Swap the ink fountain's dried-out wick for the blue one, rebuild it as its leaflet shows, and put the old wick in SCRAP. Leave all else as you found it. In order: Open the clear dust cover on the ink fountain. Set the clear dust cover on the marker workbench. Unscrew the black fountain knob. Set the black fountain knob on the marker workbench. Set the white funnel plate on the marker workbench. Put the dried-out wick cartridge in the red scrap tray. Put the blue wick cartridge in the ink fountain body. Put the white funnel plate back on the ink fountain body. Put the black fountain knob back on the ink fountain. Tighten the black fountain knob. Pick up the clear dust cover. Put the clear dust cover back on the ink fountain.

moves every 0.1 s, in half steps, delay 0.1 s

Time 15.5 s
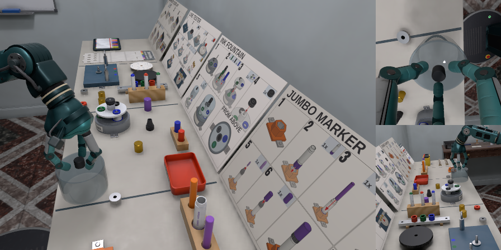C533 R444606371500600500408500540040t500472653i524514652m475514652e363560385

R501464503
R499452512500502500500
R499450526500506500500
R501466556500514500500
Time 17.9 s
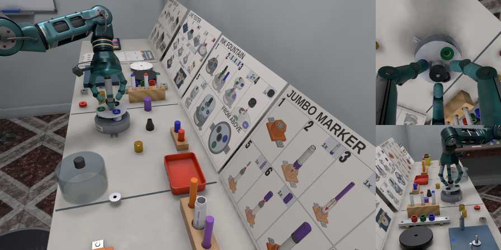C533 R445605444500600500469500595044t500470653i526515652m474515652e391547416

Rt500503500i498499500m502499500
Rt500509500i493496500m507496500
Rt500512500i490494500m510494500
Rt500505500i490494500m510494500
Ri495497500m504497500
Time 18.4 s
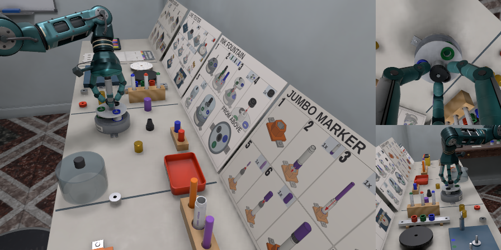C533 R445605444500600500469500595028t500478653i520511653m481511653e391547416

Rt500507497i494496497m505497497
Rt500518492i482489489m518490489
Rt500526486i471483479m528483480
Rt500528484i469482476m531482477
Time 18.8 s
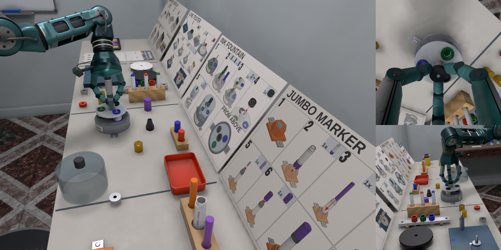C533 R445605444500600500469500595024t500480652i518510652m482510652e391547416

Rt500527485i469482477
Rm530482478
Ri470482478
hold
R499498502500492500500
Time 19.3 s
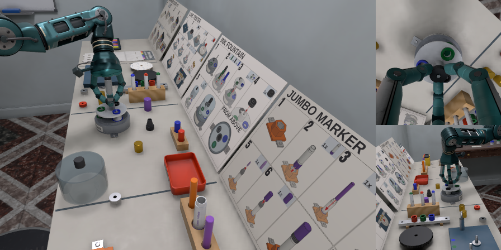C533 R445605444500600500469500595023t500481652i517510652m483510651e391547416

R499498502501454498500
R499498502503414499500
R499498502500394500500
R499498502500388500500
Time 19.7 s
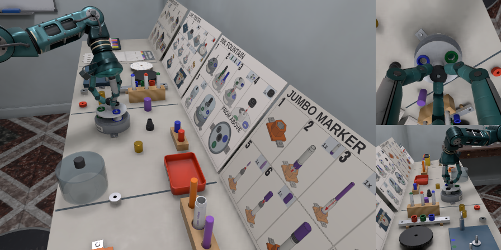C533 R445605444499600500425500566022t500481652i517510652m483510651e384552410

R499500502500386500500
R498500499501388498500
R498498499503388499500
R500498500503396499500t500520490i476486485m523486486
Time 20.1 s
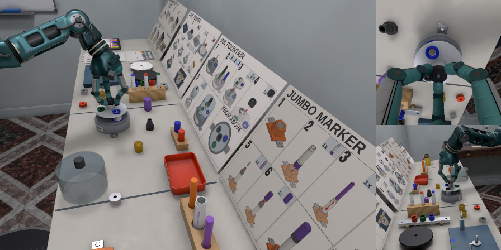C533 R445605444499600499401499489022t500481652i517510652m483510651e377557401

R500498500501432498500t500507497i491495496m509495496
R500498500501470498500t500499500i501500500m499500500
R500500500500488500500t500499500
R500500500500502500500t500498500i501501500m499501500
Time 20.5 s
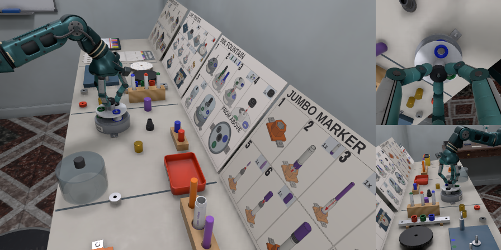C533 R445605444500600500409500458026t500479652i519511653m481511652e376557399

R498500499502542501500i501501499m499501499
R498500499501584503500t500494500i504502500m496502500
R500500500499606502500t500494500i505503500m495503500
R501500503498610499500
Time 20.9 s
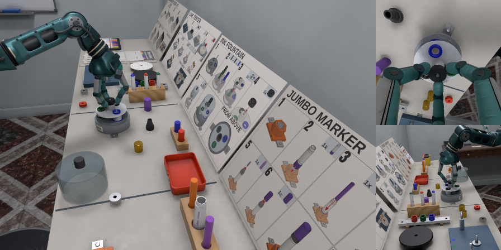C533 R445605444499600500400499507036t500473653i523513652m478513652e378556402

R501500503498610499500i502501500
R502500501498610499500
R500500500499610502500
R500498500499602502500t500503500i498499500m502499500
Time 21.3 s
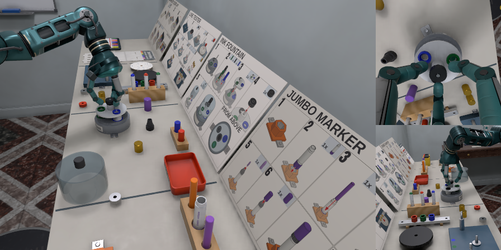C533 R445605444500600501437499578040t500471653i524514652m475514652e386551412

R501498498497566501500t500509500i493496500m507496500
R501500498497530501500t500503499i497498499m502499499
R500500500500510500500t500511496i486492494m513492495
R499500502502506501500t500504500i497498500m502499500
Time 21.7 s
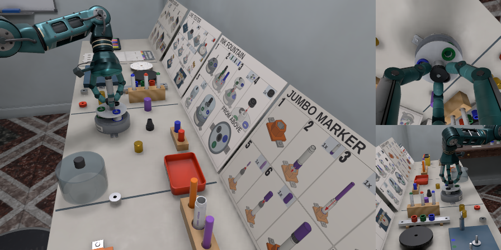C533 R445605444500600500465500594027t500478651i519511651m481511651e390548416

R500500500502506501500t500499501i501500501m498501501
R500500500500498500500t500508496i489493494m510494495
R499502502500458500500t500518490i476486485m523487486
R499500502500414500500t500521489i473485483m526485484
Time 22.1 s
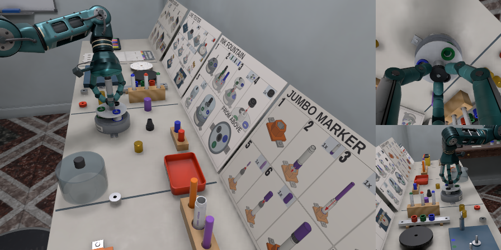C533 R445605444500600500456500590024t500480651i518510651m483510650e389549415

R499498502500392500500t500519490i475486484m523487485
R500498500500388500500t500522488i473484481m526485483
R500498500501388498500t500523487i472484480m527485482
R500498500501388498500
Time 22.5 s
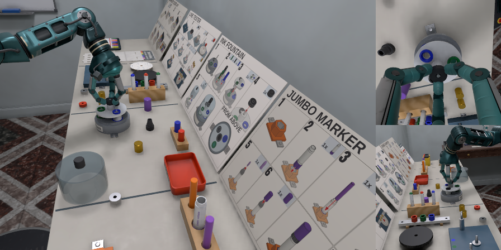C533 R445605444499600500405499530023t500480651i517510651m483510650e380555405

R498498499501388498500
R500498500503396499500t500517491i478487486m521488487
R500498500503432499500t500506498i492495497m508496497
R500498500501470498500t500499500i501500500m499500500
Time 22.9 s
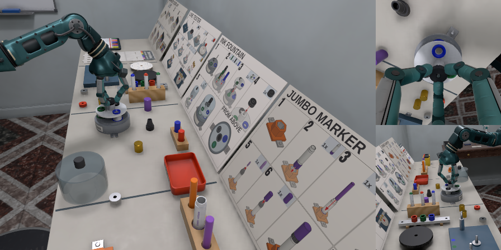C533 R445605444500600500407499464023t500480651i517510651m483510650e377557399

R500498500500490500500t500499500
R500500500502502501500t500498499i501501499m499501499
R500500500502542501500i501501499m499501499
R500500500500584500500t500498500i502501500m498501500
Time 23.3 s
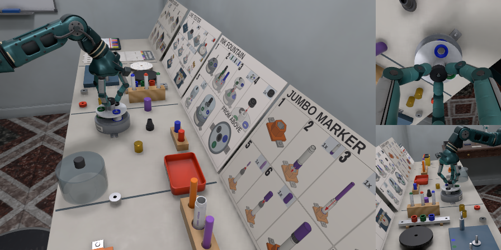C533 R445605444499600500405500469029t500477651i520511651m480511650e376557399

R499500502498606499500t500498500
R499500502498610499500
R502500501500610500500t500498501i502501501m498501501
R502500501500610500500t500498501i503501501m497502501
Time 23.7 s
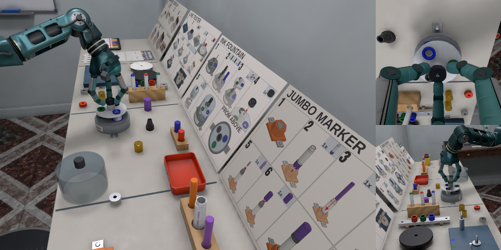C533 R445605444500600500407500537032t500475651i521512651m479512651e379555405

R502498501499610502500t500498501m497502501
R502498501499602502500t500501501i499499501m500500501
R501498498497566501500t500507501i497498501m506497501
R500500500499528502500t500504500i496498500m508495500
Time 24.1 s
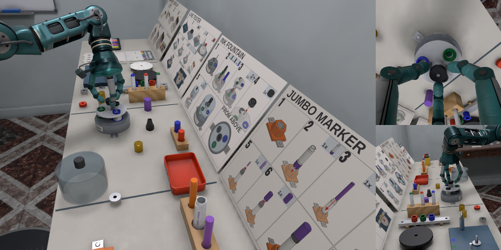C533 R445604444500600500458500591035t500474652i523513653m477513652e388549414

R499500502500510500500t500505500i495497500m504498500
R497500501500506500500t500501500i495497500
R498500499500506500500t500509496i490494495m510494495
R500500500499498502500t500517492i481489489m520488489
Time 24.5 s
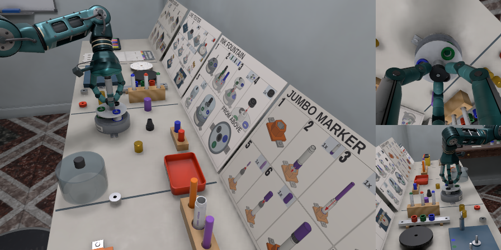C533 R445604444501600500466500594027t500478653i519511653m481511653e390548416

R500500500499458502500t500520490i478487485m524486485
R500500500502414501500
R498498499503394499500i479488487m522487487
R498498499501390498500t500521489i476486484m524485484
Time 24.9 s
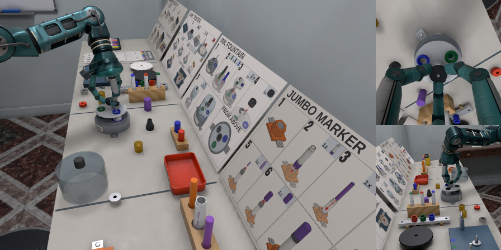C533 R445605444499600500432499573023t500480652i518510652m483510652e387551413

R500500500500388500500t500523488i473484482m527484481
R500500500500388500500t500525486i471483479m530482478
R498498499501388498500
R498498499501398498500
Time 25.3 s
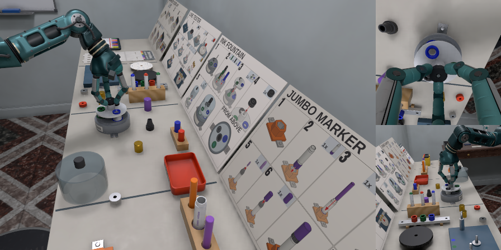C533 R445605444499600499401499489023t500480652i517510652m483510651e377557401

R500498500501436498500
R500498500503476499500
Rt500522488i473484482m527483481
R500498500500500500500t500517491i479488487m521487487
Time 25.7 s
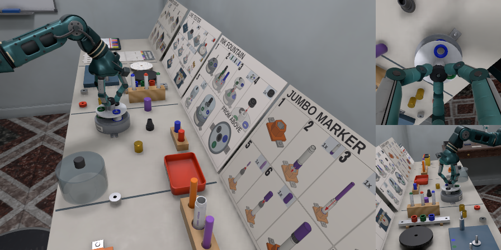C533 R445605444500600500408500461023t500480652i517510652m483510651e376557398

Rt500513494i484491491m516490491
R500498500500498500500t500505498i494497497m506496497
R500498500500494500500t500499500i499500500m499500500
R500500500500492500500i501500500
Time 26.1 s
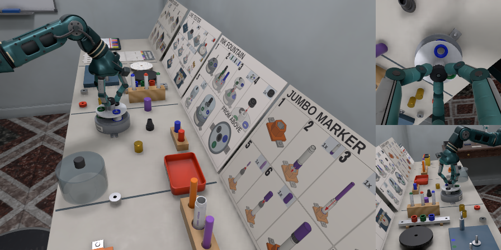C533 R445604444500600500409500459026t500479652i519511652m482510652e376557398

R500500500500500500500t500499500i501501500m499500500
R500500500499542502500t500498499i501501499m499501499
R500500500499584502500t500495500i504502500m496503500
R500500500500606500500t500494500m495503500
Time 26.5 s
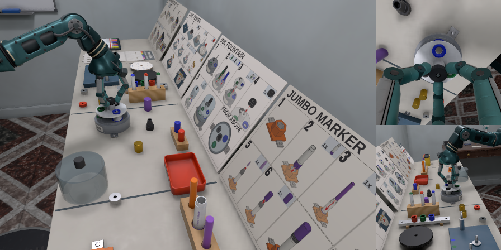C533 R445604444499600500401499486031t500476652i521512652m480512652e377557401

R500500500500610500500t500496501
R502500501500610500500i502501500
R501500503498610499500
R501500503497610501500
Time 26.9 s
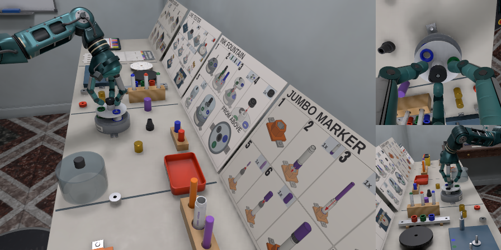C533 R445605444500600501422500563039t500472653i524514652m476514652e383553410

R500498500499602502500t500503500i498499500m502499500
R501498498499566502500t500509500i493496500m506496500
R500500500500528500500t500505500i492495500m509495500
R500500500500510500500t500505500i496498500m504498500
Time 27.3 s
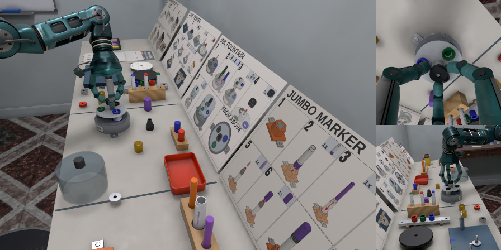C533 R445604444500600500463500593030t500477653i520512652m479512652e390549415

R498500499500506500500t500501500i501500500m504498500
R500500500499506502500t500507497i492496496m506496497
R500500500499498502500t500516492i479488488m519489489
R500500500500458500500t500520490i475486485m524486485
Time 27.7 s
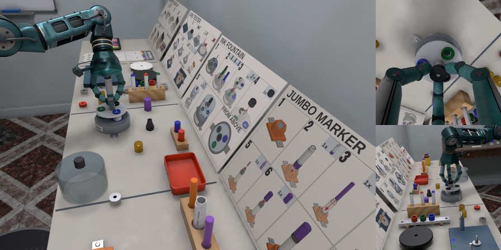C533 R445604444500600500467500594026t500479653i519511652m482511652e391548416

R499500502502414501500m523487486
R497498501500394500500t500518491i477487486
R498498499501388498500t500521489i474485484m524486484
R500500500501388498500t500523487i472484481m527484481
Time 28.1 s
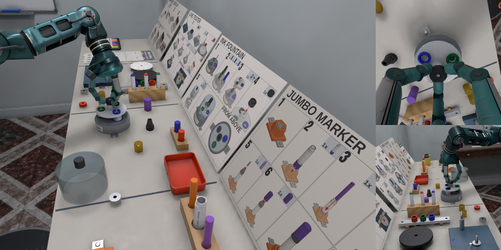C533 R445605444499600500418500558023t500480652i517510652m483510652e384552411

R500498500501388498500t500525486i469482478m530483478
R498498499502388501500
R500498500503396499500t500519490i476486485m523487485
R500498500501432498500t500507497i491495496m509495496
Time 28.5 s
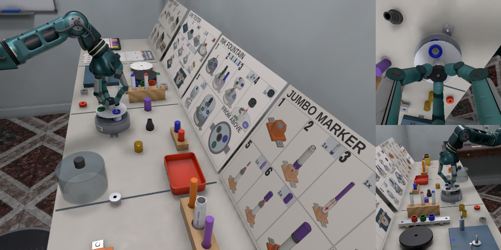C533 R445605444499600499402499479023t500480652i517510652m483510651e377557401

R500498500501470498500t500499500i501500500m499500500
R500498500500490500500t500499500
R500500500500502500500t500498500i501501500m499501500
R500500500500542500500t500498500i501501500m499501500
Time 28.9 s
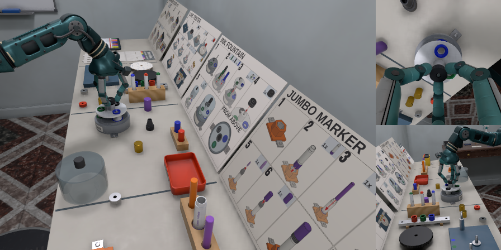C533 R445604444500600500410500457027t500478652i519511652m481511652e376557399

R498500499502584501500t500495500i504502500m496502500
R500500500500606500500t500495500i504502500m495503500
R502500501498610499500
R501500503498610499500i502501500
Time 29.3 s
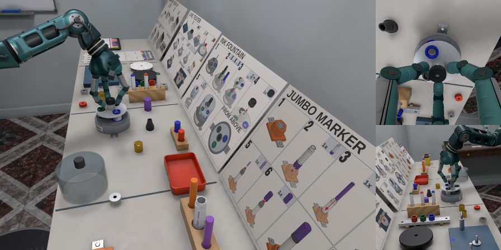C533 R445604444500600500404500527038t500472652i523513652m477514652e379555405

R501500503500610500500
R502500501499610502500
R501498498499602502500t500502500i498499500m502499500
R501498498497566501500t500508500i493496500m507496500
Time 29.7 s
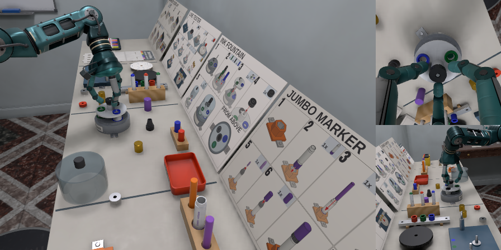C533 R445604444500600500452500588039t500472652i524514652m476514652e388549414

R500500500499530502500t500502499i497498499m502499499
R499500502500510500500t500510496i486492494m513492494
R498500499500506500500t500503500i497498500m503499500
R500500500500506500500t500497501i501500500m498501501
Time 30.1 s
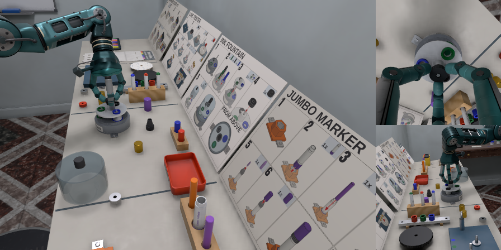C533 R445604444500600500466500594026t500478651i518511652m481511651e390548416

R500500500500498500500t500507497i489493494m510494495
R500500500502458501500t500517491i476486485m523487486
R500500500502414501500t500523487i470483479m529483480
R500498500500392500500t500522489m527485482
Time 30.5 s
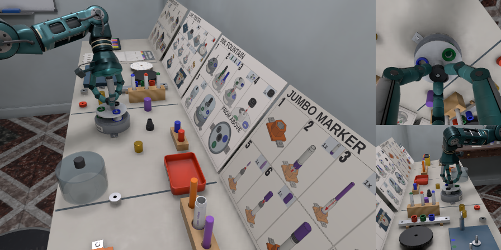C533 R445605444499600501448499585023t500479650i517510651m483510650e389549415

R500498500499388497500t500521489i472484480
R500498500501388498500
R500498500500390500500
R500498500500390500500
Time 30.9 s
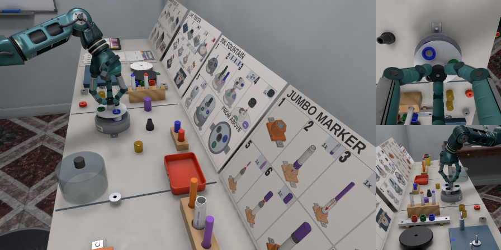C533 R445604444499600499400499509023t500480650i517510651m483510650e378556403

R500498500501396498500t500516492i478487486m520488487
R500498500501432498500t500506498i492495497m507496497
R502498501501470498500t500499500i501500500m499500500
R502500501502490501500t500499500
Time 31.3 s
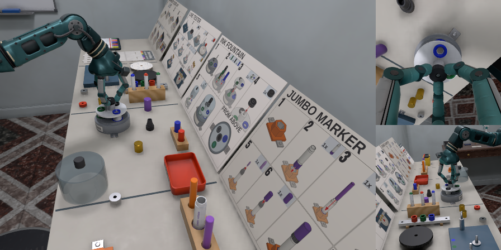C533 R445604444500600499409500460024t500479651i518510651m482510651e376557399

R500500500502502501500t500498499i501500499m499500499
R500500500500542500500t500498500i501500500m499501500
R500500500500584500500i500500499
R500500500500606500500
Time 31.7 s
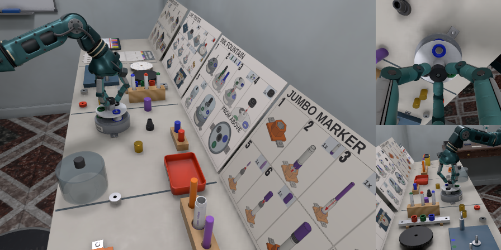C533 R445604444500600500403500477029t500476650i520511651m481511651e376557399

R500500500497610501500i501500500m499501500
R500500500497610501500i502501500
R500500500498610499500
R500500500500610500500t500498501i503502501m498501501
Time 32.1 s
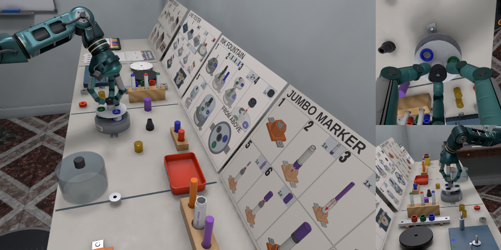C533 R445604444500600501422500563031t500476651i521512651m480512651e383553409

R500500500499602502500t500499502i500500502m499501502
R501500498499566502500t500505502i495497502m501499502
R500498500499528502500t500503501i497498501m503498501
R500500500499510502500t500505500i495497500m504497500
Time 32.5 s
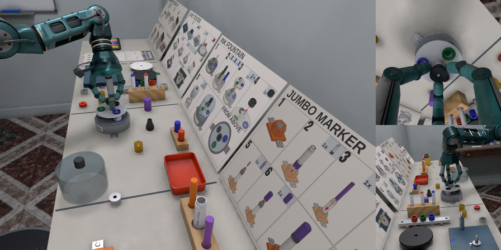C533 R445604444500600500463500593029t500478653i520511653m480512653e390548415

R500500500499508502500t500501499i499499499m505497499
R499500502500506500500t500509496i489493494m509495495
R499500502500498500500t500516493i480489489m518490490
R500500500500458500500t500520490i475486485m523487486
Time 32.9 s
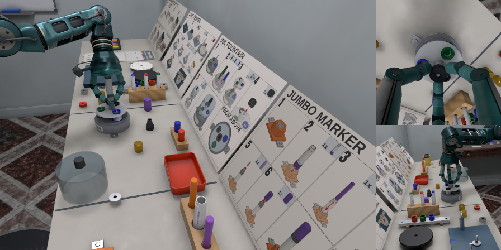C533 R445604444500600500466500594025t500479652i518510652m482510652e391548416

R500498500500414500500
R499498502500392500500m521488487
R499498502500390500500t500521489i474485483m524486484
R500498500501390498500t500524488i471483481m527485482
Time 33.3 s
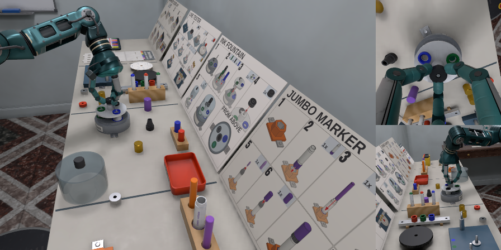C533 R445604444499600499418500557023t500480652i517510652m483510652e384552410

R498498499503388499500t500526485i469482477m529483479
R498498499503388499500
R500498500501396498500
R500498500501434498500t500525486i469482478
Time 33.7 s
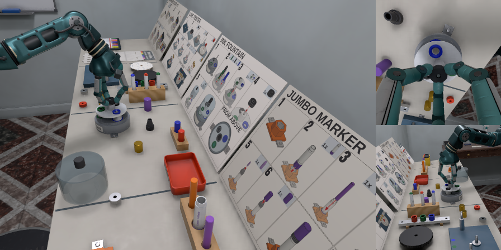C533 R445604444500600499404500470023t500481652i517510652m483510651e376557399

hold
Rt500523488i471483481m527484482
Rt500518491i477487486m521488487
R500498500500500500500t500513494i482490490m516491491
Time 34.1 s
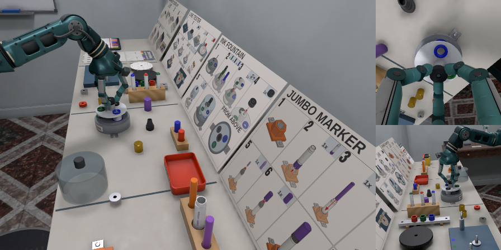C533 R445604444500600500408500461023t500481652i517510652m483510651e376557399

R500498500500496500500t500505498i494496497m506497497
R500498500500494500500t500499500i501500500m501500500
R500498500500494500500m499500500
R500500500500500500500t500499500i501500500m499501500
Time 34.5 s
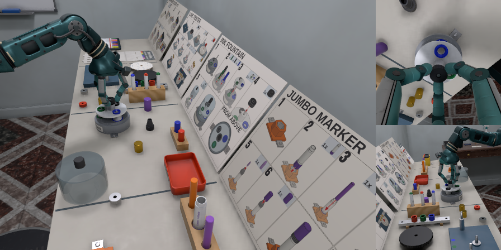C533 R445604444500600500409500458027t500478652i519511653m481511652e376557398

R498500499500540500500t500498499i501501499m499501499
R498500499499584502500t500495499i505503499m496502499
R500500500500606500500t500494500i505503500m495503500
R501500503500610500500m496502501
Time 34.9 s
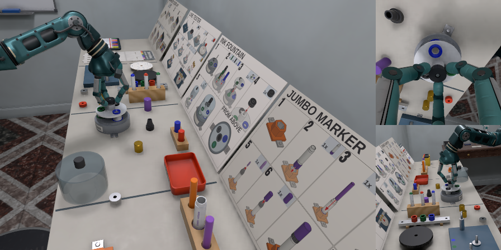C533 R445604444500600500400500507036t500474652i523513652m478513651e378556402

R501500503500610500500
R502500501497610501500
R500500500497610501500
R500498500500602500500t500502500i498499500m502499500
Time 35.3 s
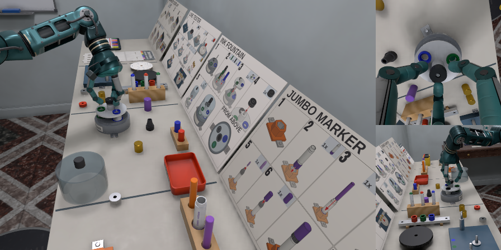C533 R445604444500600500437500578040t500471652i524514652m476514652e386551412

R500498500500566500500t500508500i493496500m507496500
R501500498499528502500t500503499i497498499m503498499
R500500500499510502500t500510496i487492494m514492494
R500500500499508502500t500503500i497498500m503498500
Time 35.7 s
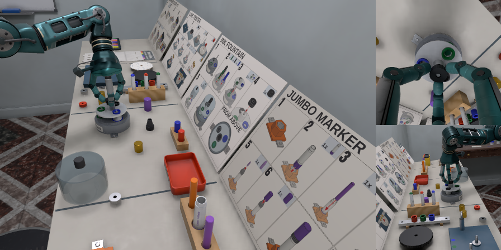C533 R445604444500600500464500593029t500477652i520512652m480511652e390548415

R500500500500506500500t500497501i501501501m499501501
R500500500500498500500t500507497i489494495m511493494
R500500500500458500500t500518491i477486485m524486485
R500500500502414501500t500523487i471483479m530483479
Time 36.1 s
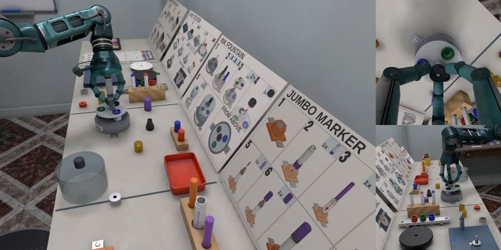C533 R445604444500600500463500593025t500478651i518510651m483510651e391548416

R498498499500392500500t500522488
R498498499501388498500t500521489i472484481m527484481
R500498500501388498500
R500498500500390500500
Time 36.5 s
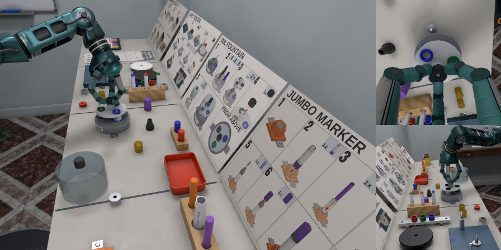C533 R445604444499600500408499539023t500480650i517510650m483510651e382554408

R500498500500390500500
R500498500503396499500t500516492i478488487m521488487
R500498500503432499500t500506498i492495497m508496497
R500498500501470498500t500499500i501500500m499500500
